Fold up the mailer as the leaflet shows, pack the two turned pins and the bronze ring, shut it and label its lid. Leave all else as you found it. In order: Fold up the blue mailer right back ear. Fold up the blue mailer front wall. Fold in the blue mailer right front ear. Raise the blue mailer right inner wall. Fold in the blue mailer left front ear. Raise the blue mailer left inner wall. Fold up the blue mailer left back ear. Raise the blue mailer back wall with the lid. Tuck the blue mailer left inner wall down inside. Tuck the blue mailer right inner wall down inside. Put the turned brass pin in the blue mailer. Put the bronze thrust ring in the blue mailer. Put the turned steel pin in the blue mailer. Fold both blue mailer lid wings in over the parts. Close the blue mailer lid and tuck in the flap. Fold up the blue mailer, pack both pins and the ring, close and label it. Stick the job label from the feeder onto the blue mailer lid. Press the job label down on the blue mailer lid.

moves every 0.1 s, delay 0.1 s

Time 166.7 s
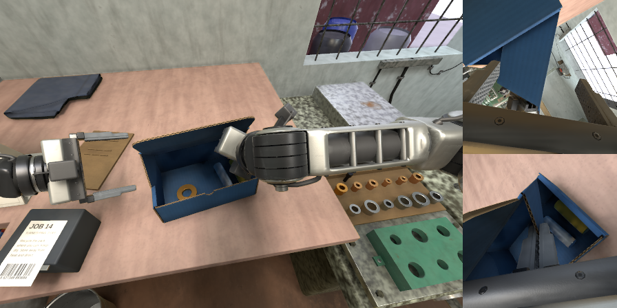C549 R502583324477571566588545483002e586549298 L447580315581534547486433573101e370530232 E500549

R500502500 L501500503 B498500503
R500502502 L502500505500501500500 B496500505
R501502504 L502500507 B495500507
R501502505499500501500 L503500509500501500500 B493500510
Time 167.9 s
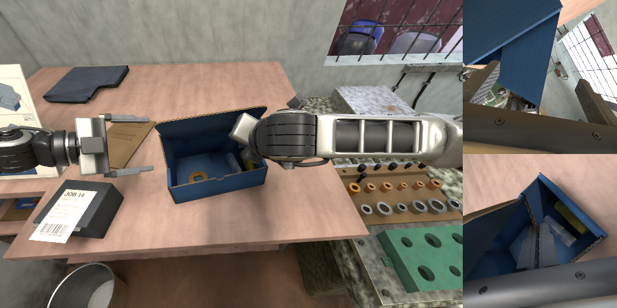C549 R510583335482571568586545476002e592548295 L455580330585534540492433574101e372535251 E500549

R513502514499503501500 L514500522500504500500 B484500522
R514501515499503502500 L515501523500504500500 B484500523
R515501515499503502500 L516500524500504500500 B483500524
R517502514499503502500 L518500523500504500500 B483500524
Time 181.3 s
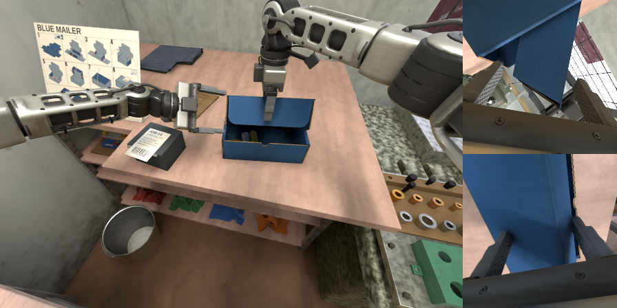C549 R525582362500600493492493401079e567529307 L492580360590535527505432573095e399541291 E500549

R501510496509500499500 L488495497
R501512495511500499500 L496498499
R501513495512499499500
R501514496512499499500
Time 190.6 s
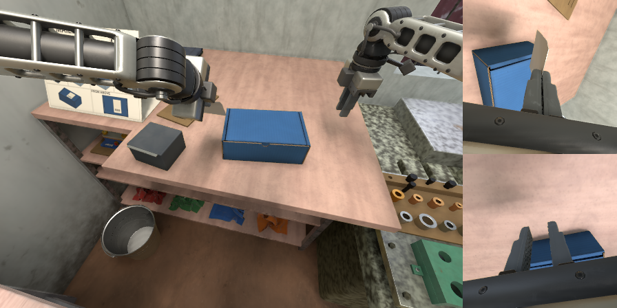C549 R581585366500600500492500400023e596530295 L490568354514571569514430570000e417513300 E500549

L551501510500495500500
L552502511500495500500
L552504510500495500500
L550504510501495499500
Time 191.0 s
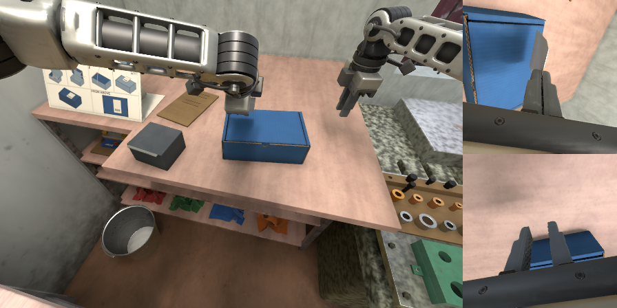C549 R581585366500600500492500400023e596530295 L512569359508571570509430571000e442516306 E500549

L542504509501497499500
L532504507
L517502504500500500500
L506501501
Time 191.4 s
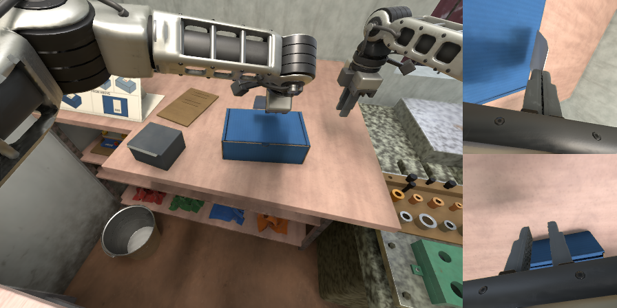C549 R581585366500600500492500400023e596530295 L529571362506571570505430571000e457519305 E500549

hold
hold
R486501501 L503509501
R470502502 L506518501
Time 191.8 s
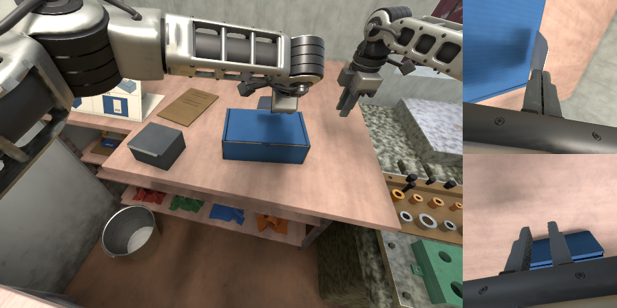C549 R580585366500600500492500400023e596530296 L530571362506571570505429571000e458520305 E500549

R455503504 L505520497
R447504505 L502517493
R443504505 L499519489
R443505505 L498524487e500508501
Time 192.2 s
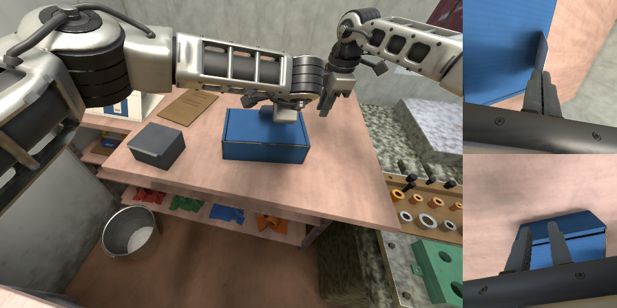C549 R560587367500600500492500400023e585531301 L531579360506571570505429571000e460524306 E500549

R444507505 L499527486e500508500
R445508504 L499527487
R453509503 L499518492
R464508503 L500506497
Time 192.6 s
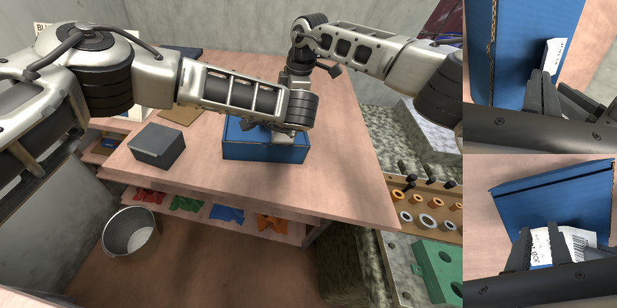C549 R537590369500600500492500400023e569532306 L531590355506571570505429571000e460528306 E500549

R481511501
R494513501 L500500499500500500518
R500513500 L500498500
R500510500 L500494499
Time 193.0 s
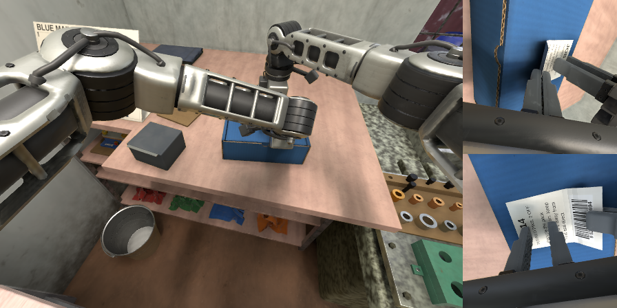C549 R530595370500600500492500400023e564535307 L531591355506570571505429570018e460528306 E500549

R501506500 L499487492
L497482486499500501500
L490479489493504503500
R501504500 L482479496488508505500
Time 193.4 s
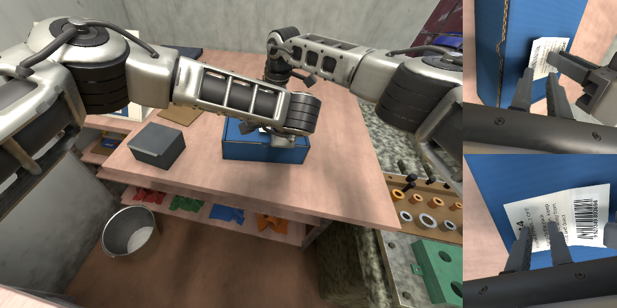C549 R530596370500600500492500400023e564535307 L530585351506572570507430571018e457523306 E500549

R501498500 L469480500485509505500
R501493500 L460482501484510506500
R501492500 L454487503484510506500
R499495498 L452491503485510506500
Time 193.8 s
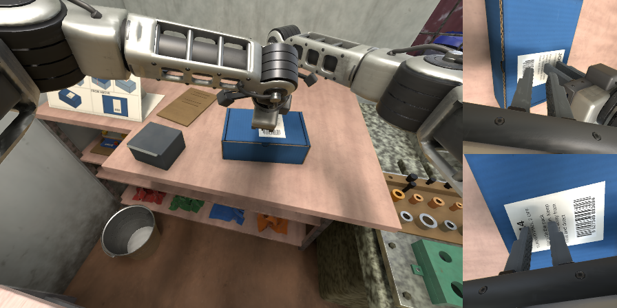C549 R530594370500600500492500400023e565534307 L516576350508585551523448583018e440517306 E500549

R499497487 L451494503485510506500
R498495475 L451494503485510506500
R499497468e534494492 L452494503485510506500
R498501469 L452494503485510506500
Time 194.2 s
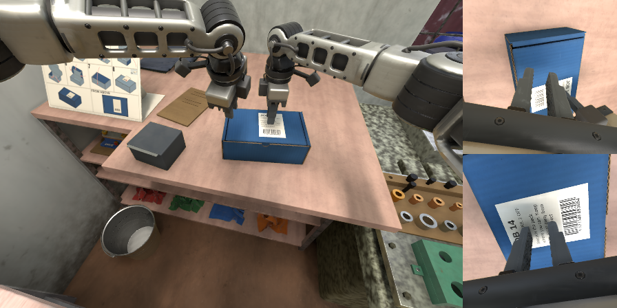C549 R529592363500600500492500400023e575533305 L495573351506595530538470587018e425516303 E500549

R498505480 L451495504485510506500
R499508493 L453495503486509506500
R500510499 L460495502491505504500
R500510500 L469496502497502502540
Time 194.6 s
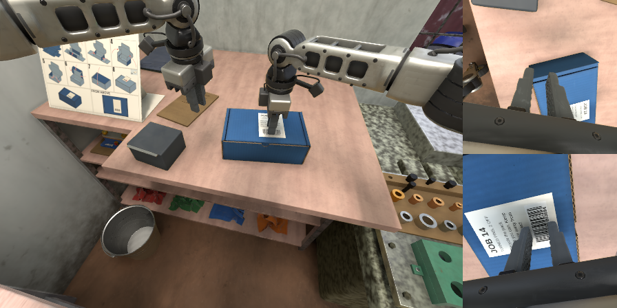C549 R529595356500600500492500400023e578534304 L475571353501600510551491585018e418516301 E500549

R500506500 L482498502500500501540
L494500501500500500540
L500501501500500500523
hold
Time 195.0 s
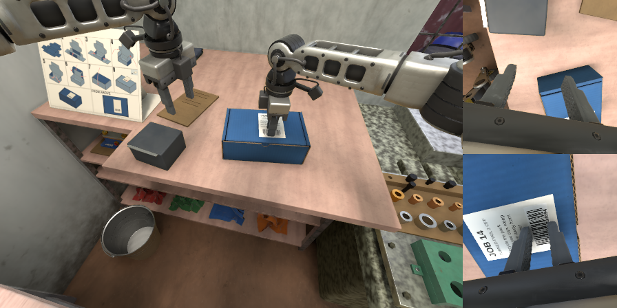C549 R529595356500600500492500400023e578534304 L468570353501600509552492585079e415516300 E500549

hold
hold
R500500500
R500494500
R501481500
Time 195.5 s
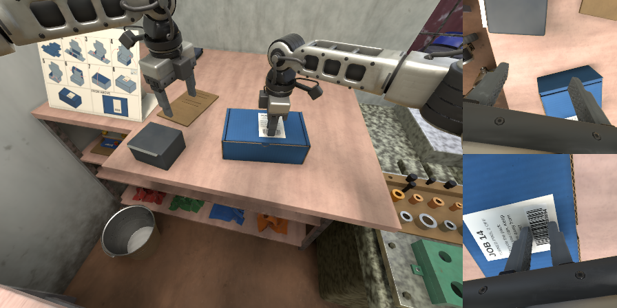C549 R529595356500600500492500400023e578533304 L468570353501600509552492585080e415516300 E500549

R504469499500500500508
R517464495
R531465491500500500524
R543470489
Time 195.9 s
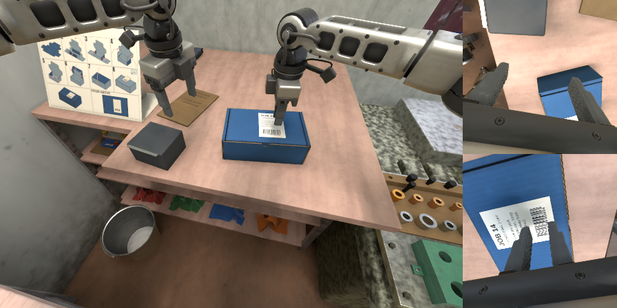C549 R536581354500600500492500400023e585527301 L469570353501600509552492585080e415516300 E500549

R549478487500500500540
R551483485499500500540
R549484486499500500531 L500500500
R542486488
